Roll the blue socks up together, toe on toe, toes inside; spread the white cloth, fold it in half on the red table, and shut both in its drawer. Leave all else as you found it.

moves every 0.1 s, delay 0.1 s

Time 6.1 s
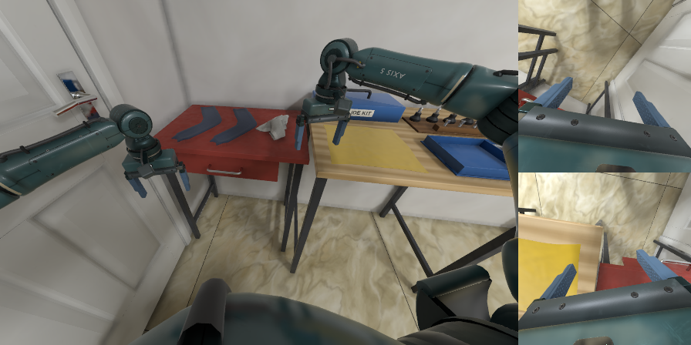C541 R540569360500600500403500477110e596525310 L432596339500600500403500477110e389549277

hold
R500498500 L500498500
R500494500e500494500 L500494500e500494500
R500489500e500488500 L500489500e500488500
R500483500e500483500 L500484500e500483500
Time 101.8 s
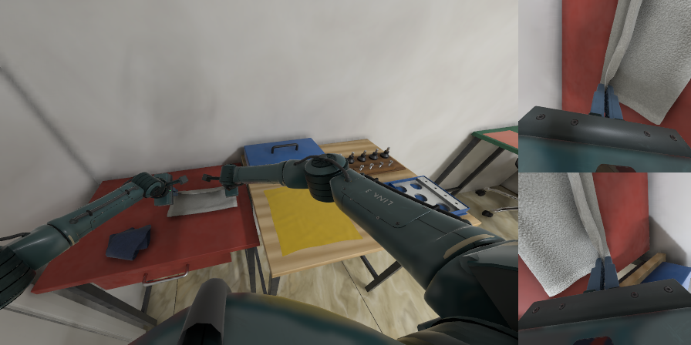C541 R466638386484579559485439578004e535563319 L413638376494579560514561422004e395575273

R500507503502500500532 L499506503502500500532
L500501500
hold
hold
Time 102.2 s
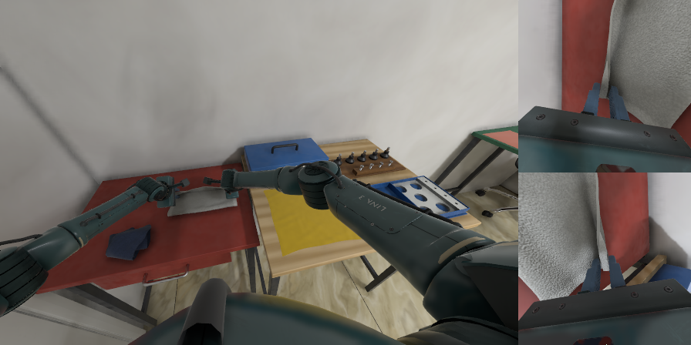C541 R466641388483577562485436575020e532566317 L412641378494577563514563424023e398577274

hold
hold
R501503498498500500500 L500501498
R501487496493500499500 L500485496494500499500
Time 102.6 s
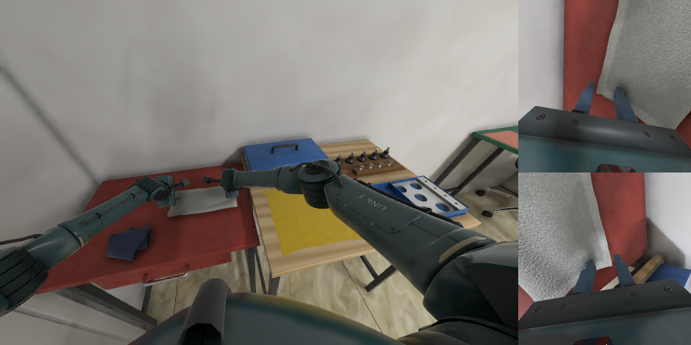C541 R466640388483577562485436575035e533565318 L412640378494577563514564424035e397577274

R502471493488500498505 L501469492489500498515
R506466487487500498500 L503466482490501497500e482478497
R512474480488500498500 L505476469493501497500
R516483476490500498500 L505486459496500497500
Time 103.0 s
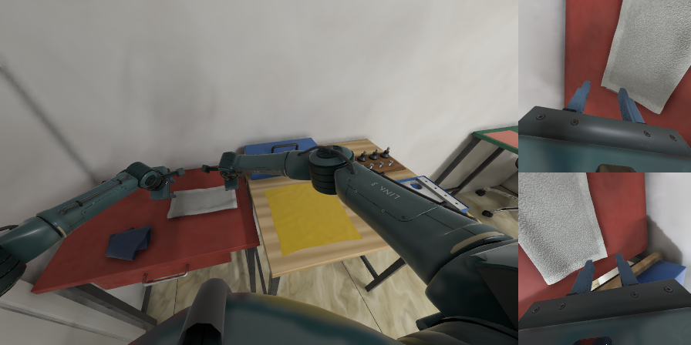C541 R468629384485586549483449584040e537559320 L413629372496584554515554417050e393571273

R518487473491500499500 L506492454498501496500
R519490471491500499500 L506495451498501496500
R519490471491500499500 L506495450498501496500e475494465
R519491471491500498500 L507494451499501496500e477491465
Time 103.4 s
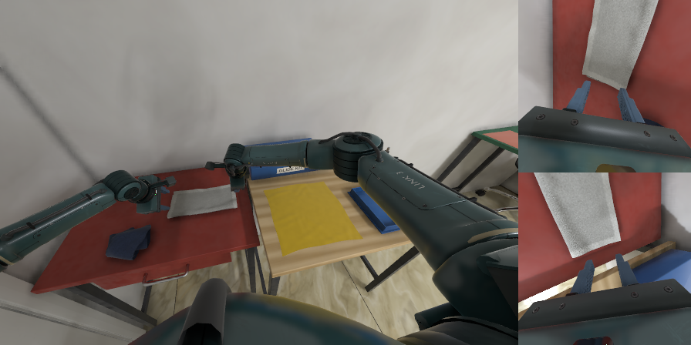C541 R475623372487592538482460590040e549553323 L416625353501586551517550415050e381569261

R519490471491501498500 L507494450499501497500
R519490471491501499500e521488501 L507495450499501497500
R519490471491500499500 L506495451499501496500
R520490471491500499500 L506494451499501496500
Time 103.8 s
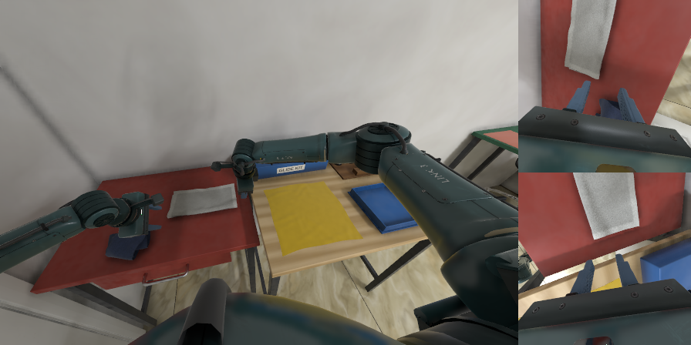C541 R484618360489596526482472594040e559548324 L418622332506587550518548414050e373565245

R518490473492500499500 L506494454499501496500
R511494483495500499500 L505497471
L502500490
hold
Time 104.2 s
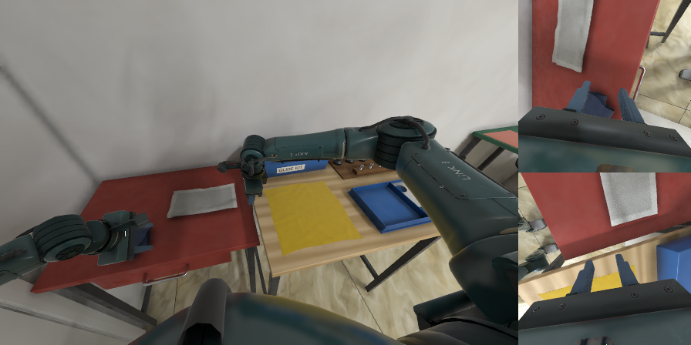C541 R490615351490598517481481596040e567545324 L420619317510587549519547414050e368560232

hold
L499514486503500500500
L497527471507500500500
L496533464509501500500
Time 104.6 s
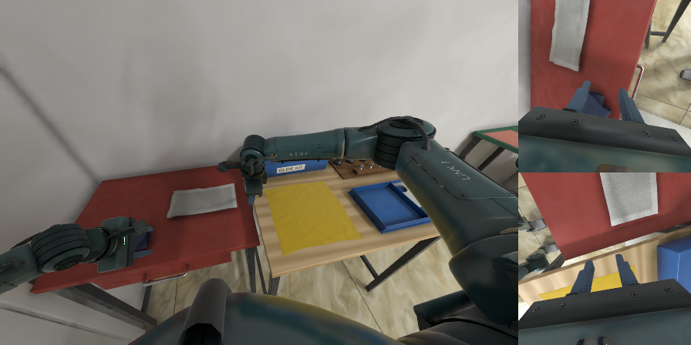C541 R490615351490598517481482597040e567545323 L420624312510585551519549415050e367560230

L497532467509502500500
R501500500 L498526476507501500500
L498520486505500500500
L497517491505500500500
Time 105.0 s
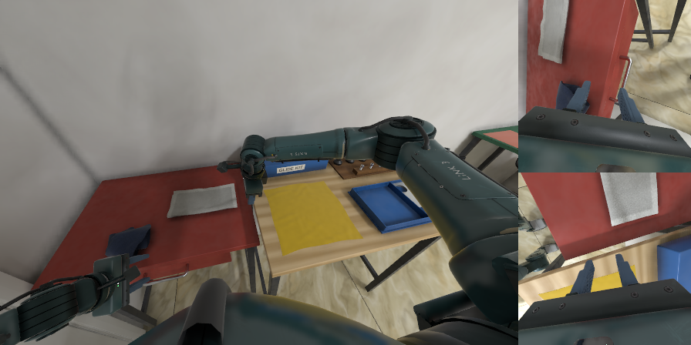C541 R490615351490598517481482597040e567545323 L419636300511579561518559421050e367559218

L498517491504501500500e504509489
L497519492504501501500e507517483
L496525495506500501500e511526479
L495529497507500502500e515531477
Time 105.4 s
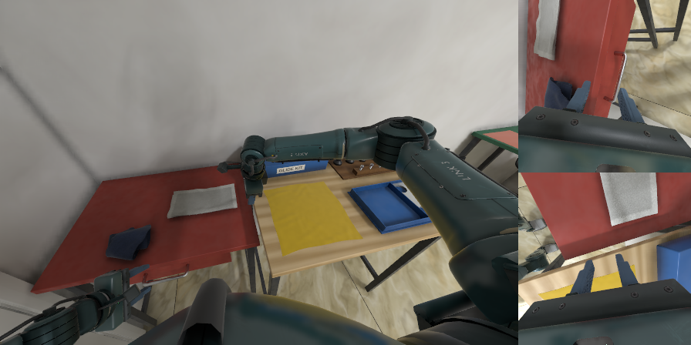C541 R490616351490598517481481596040e567545323 L418644297511574566517564425050e369563213

L494533498507500502500e521536475
L493537501507500502500e529542473
L494538505506500502500e532543478
L497531511504500501500e527536492
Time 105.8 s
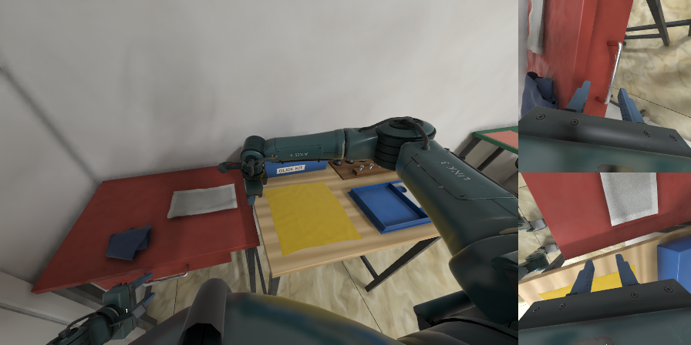C541 R490616351490598517481481596040e567545323 L415661298509566574515573433050e381584201

L500523517e520528504
L502519520501500500500
L502515516
L502507509
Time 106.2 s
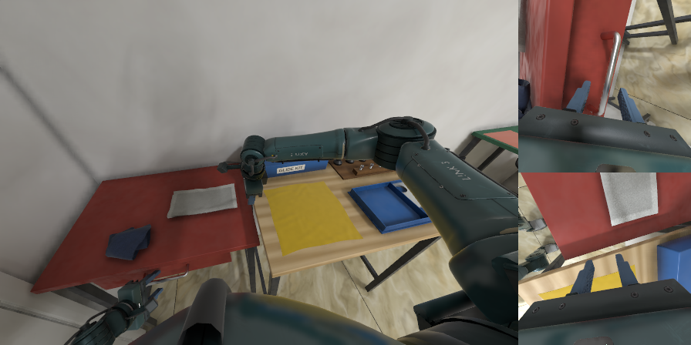C541 R490616351490598517481481596040e567545323 L415669304509565576515574435050e387592202

hold
hold
L500500501500500500460
L500500501500500500460
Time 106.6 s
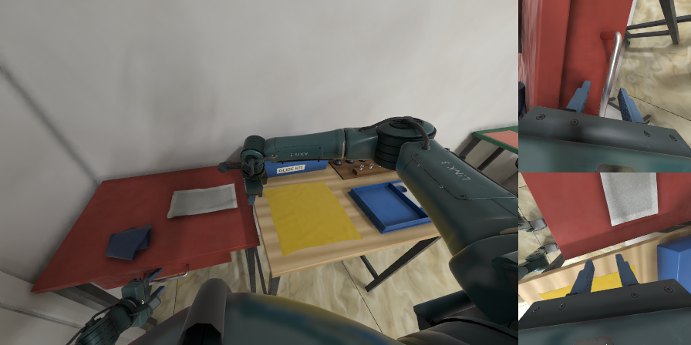C541 R490615351490598517481481596040e567545323 L415670305509565576515574435049e388594204

L500500500499500500460
L500500500499500500465
L500500500500500500500
hold
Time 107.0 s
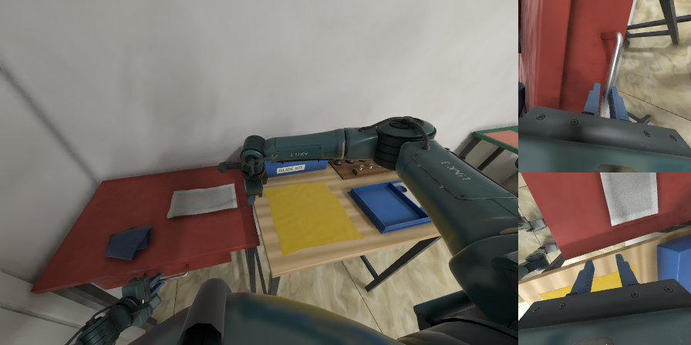C541 R490616351490598517481481596040e567545323 L416670305509565575515574434013e388594205

hold
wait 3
L501498494
L505498481
L508498465
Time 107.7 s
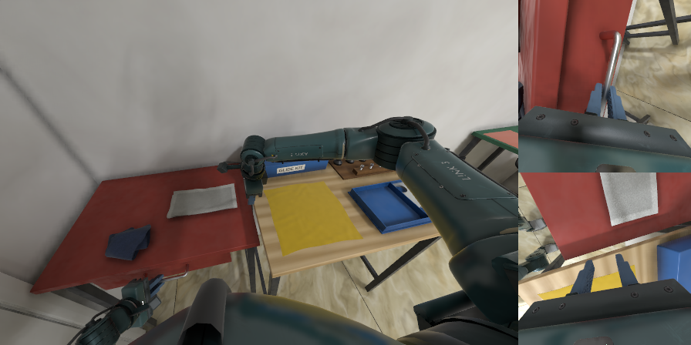C541 R490616351490598517481482597040e567545323 L416670304509565576516574435012e389594203

R500498498500500500500 L511498452496501500500
L512499449492501499500
L513499447489501498500
L513500445487501498500
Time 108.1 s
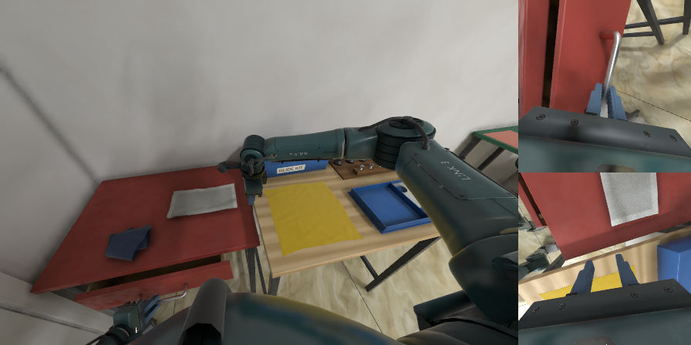C541 R490615351490598516481482597040e567545323 L420670287510569572517570430012e391590192

L514500443486501497500
L514501443486501497500
L514501442486502497500
L513501447488502498500
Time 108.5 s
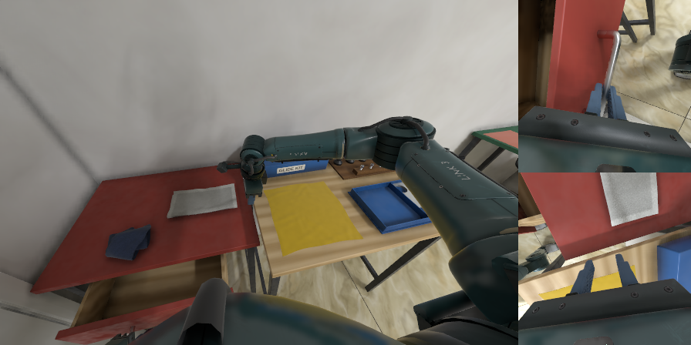C541 R490616351490598516481482597040e567545323 L424670266513580559520556420012e387581184

L511502456491501499500
L508502469495501499518
L505502483
L501501495
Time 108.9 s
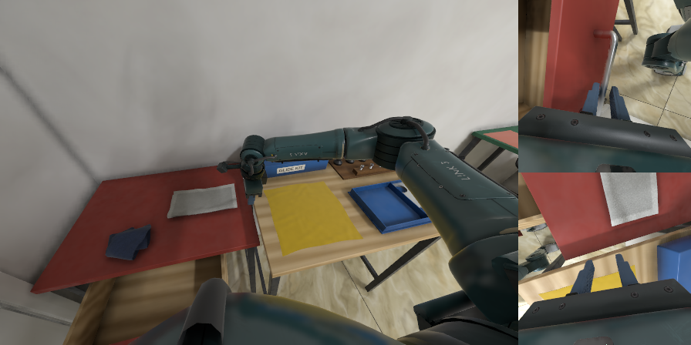C541 R490615351490598517481482597040e567545323 L427671253515584552521549415026e387574179

hold
hold
hold
L498482495497500500540e492484499
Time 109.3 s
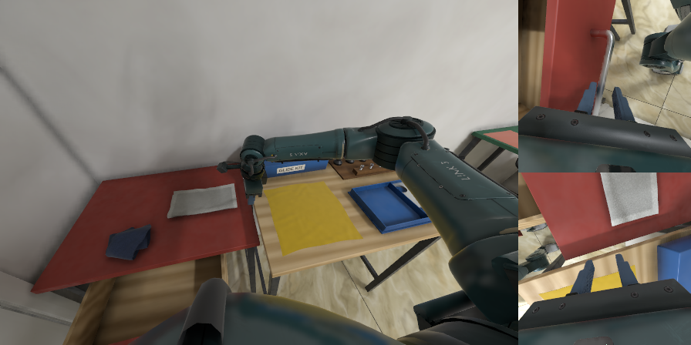C541 R490615351490598517481482597040e567545323 L427671253515585551520548414030e386574180

L496464492494499500540
L498456501489499500540
L499457513485499500540
L496461521485500501540
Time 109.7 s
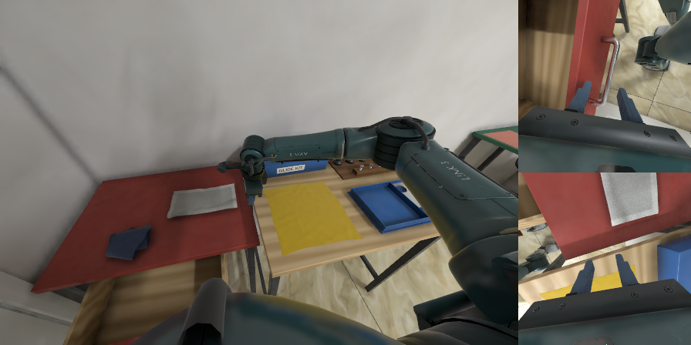C541 R490615351490598517481482597040e567545324 L426656253515590541521537410052e378563184

L490467524486501502540
L483473529489502503540
L477478534492502503535
L474481537493502503500
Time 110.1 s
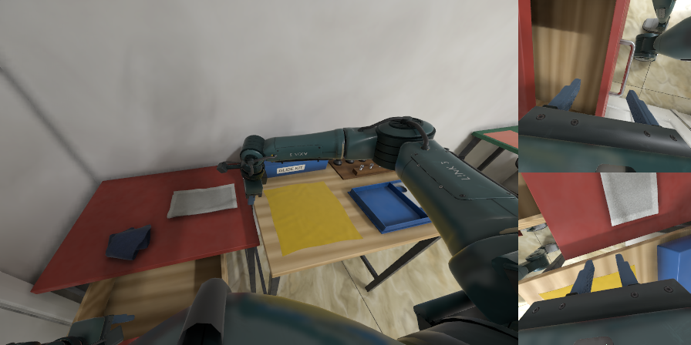C541 R490615351490598517481482597040e567545323 L420643264512597523518521404088e369556200

L473482539494503503500
L473482539494503503500
L473482539494503504500
L473482539494503504500
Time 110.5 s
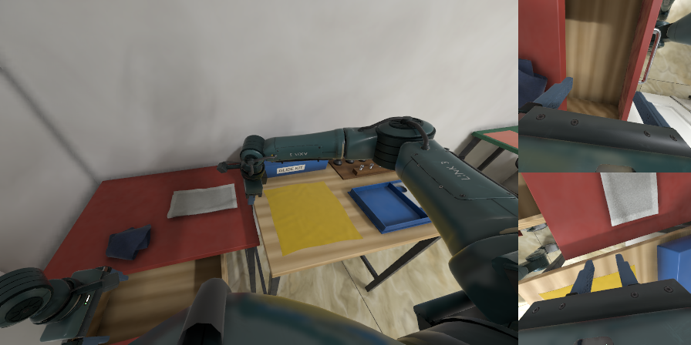C541 R490615351490598517481482597040e567545323 L409635281508599513513512402110e370566206

L473482539494503504500
L473482539494503504500e505515542
L473483541494503504500e506510545
L478487543496502504500
